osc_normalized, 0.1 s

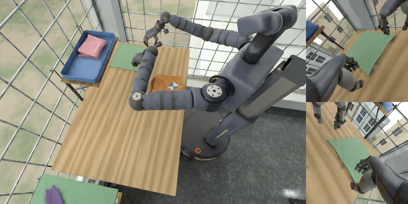R 681 -22 77, 0 0 -100, 57 82 0, 39, tips 15 20 124, 21 74 126, 4 74 126, -13 74 121, -27 76 109. L 583 180 97, 1 0 -100, -100 -10 -1, 39, tips 15 -20 124, 21 -74 125, 4 -74 125, -13 -75 121, -28 -76 109. Base. Camera 24 641 934, 33 -32 -89, -73 -68 -2

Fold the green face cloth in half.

[0.021, 0.017, -0.011, -0.001, 0.003, -0.006, 0.19, 0.000, 0.000, 0.000, 0.000, 0.000, 0.000, 0.000, 0.000, 0.000, 0.000, 0.000, 0.000, 0.000, 0.000, 0.000, 0.001, -0.004, -0.041, 0.001, 0.003, -0.010, 0.19, 0.000, 0.000, 0.000, 0.000, 0.000, 0.000, 0.000, 0.000, 0.000, 0.000, 0.000, 0.000, 0.000, 0.000, 0.000, 0.000, 0.000, 0.000]
